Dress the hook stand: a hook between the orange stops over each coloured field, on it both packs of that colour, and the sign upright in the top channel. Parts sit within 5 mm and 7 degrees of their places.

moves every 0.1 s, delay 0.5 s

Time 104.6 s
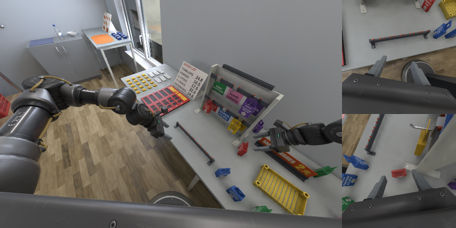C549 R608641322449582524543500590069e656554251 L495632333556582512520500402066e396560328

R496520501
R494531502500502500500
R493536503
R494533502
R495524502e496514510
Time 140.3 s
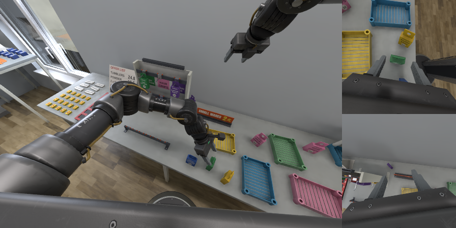C549 R568557382504582557600500494066e604492294 L549643304548582470446501416069e456569331

L504518498499500499500
L507530496
L508535496
L507531496500501500500
L504523497
L502513498
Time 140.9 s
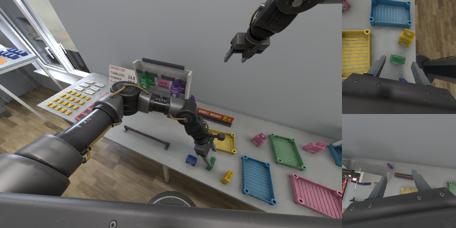C549 R568557382504582557600500494066e604492295 L549644304548582470446501416069e456569331

L501507499500500500481
hold
hold
hold
hold
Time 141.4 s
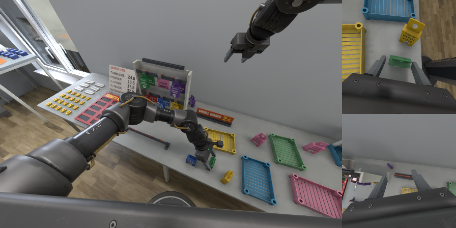C549 R568557382504582557600500494066e604492294 L552658302548582468445500416069e460579327

hold
hold
hold
R508505496500501500503 L500489500
R519511492500502500500 L500477500
